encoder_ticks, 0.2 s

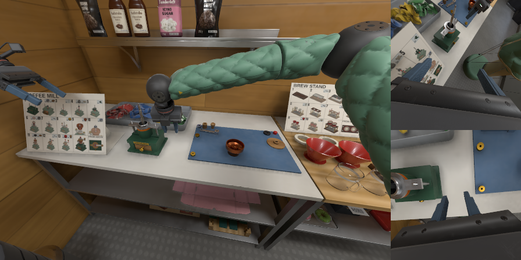R joints 112 7 -99 111 -88 77 -86, 581 234 155, 28 5 -96, 18 -98 0, 38. L joints 91 105 -67 109 138 -92 -47, 470 635 312, 19 -67 -72, -89 -42 15, 110. Torso joints 480. Camera 144 27 487, 80 18 -58, 22 -98 0
3328,2125,923,3315,1046,2928,1073,38,3083,3242,1285,3288,3615,996,1514,110,480

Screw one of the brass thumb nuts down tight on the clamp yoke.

3284,2172,910,3333,1077,2924,1009,38,3083,3242,1285,3287,3615,996,1514,110,480
